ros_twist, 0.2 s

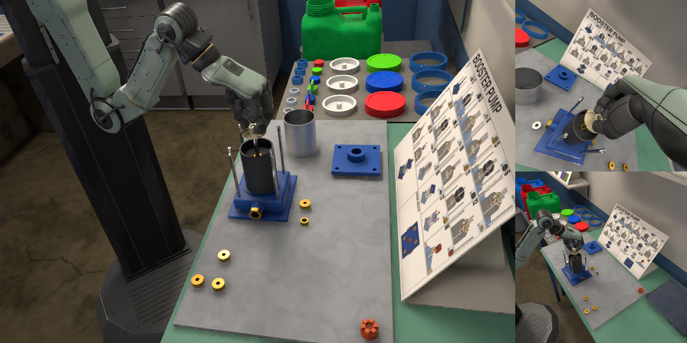R 418 282 1040, 0 0 -100, 74 67 0, 13, tips 19 40 149, 30 72 149, 8 72 150, -13 50 73. Base. Camera 1186 -53 1548, -73 31 -61, 48 87 -13

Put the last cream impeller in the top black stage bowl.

twist: {linear: {x: -0.003, y: -0.002, z: -0.105}, angular: {x: 0.00, y: 0.00, z: 0.00}}
gripper: {position: 0.000}
thumb: {thumb_x: 0.000, thumb_y: 0.000, thumb_z: 0.000}
index: {index_x: 0.000, index_y: 0.000, index_z: 0.000}
middle: {middle_x: 0.000, middle_y: 0.000, middle_z: 0.000}
ring: {ring_x: 0.000, ring_y: 0.000, ring_z: 0.000}
cmd_vel: {linear: {x: 0.000, y: 0.000}, angular: {z: 0.00}}
